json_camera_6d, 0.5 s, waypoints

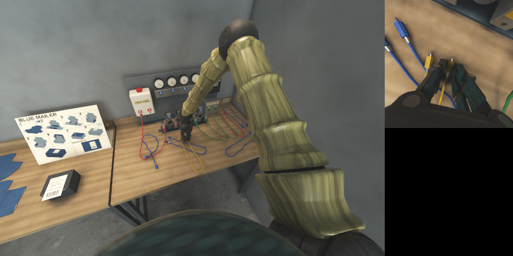R -47 69 995, -3 67 75, 91 -29 30, 25. Base. Head -17 44. Camera 760, 0 -72 -69
{"arm": {"position": [-0.047, 0.069, 0.995], "rotation": [-0.412, -0.688, 0.597, 0.910, -0.288, 0.297], "gripper": 0.025}, "base": [0.000, 0.000, 0.000], "head": [-0.295, 0.767]}

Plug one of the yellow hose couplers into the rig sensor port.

{"arm": {"position": [-0.045, 0.076, 0.987], "rotation": [-0.413, -0.688, 0.597, 0.910, -0.290, 0.296], "gripper": 0.025}, "base": [0.000, 0.000, 0.000], "head": [-0.294, 0.767]}
